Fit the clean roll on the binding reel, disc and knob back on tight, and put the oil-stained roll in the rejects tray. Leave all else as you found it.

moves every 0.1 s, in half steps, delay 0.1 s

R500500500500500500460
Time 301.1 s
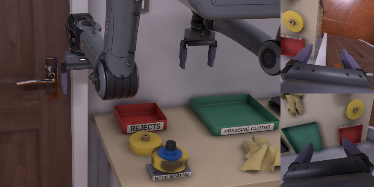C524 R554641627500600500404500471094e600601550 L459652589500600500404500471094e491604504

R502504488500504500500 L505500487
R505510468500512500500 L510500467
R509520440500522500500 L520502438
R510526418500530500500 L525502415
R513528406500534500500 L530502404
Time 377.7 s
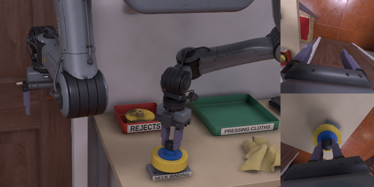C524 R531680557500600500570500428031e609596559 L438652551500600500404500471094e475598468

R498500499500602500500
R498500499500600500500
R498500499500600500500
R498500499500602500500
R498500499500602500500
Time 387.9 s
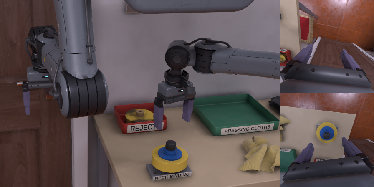C524 R531661556500600500416500446094e611597516 L438652551500600500404500471094e475598468

hold
hold
hold
hold
hold
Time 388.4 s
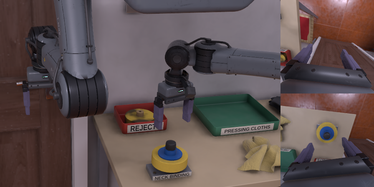C524 R531661556500600500416500446094e611597516 L438652551500600500404500471094e475598468

done
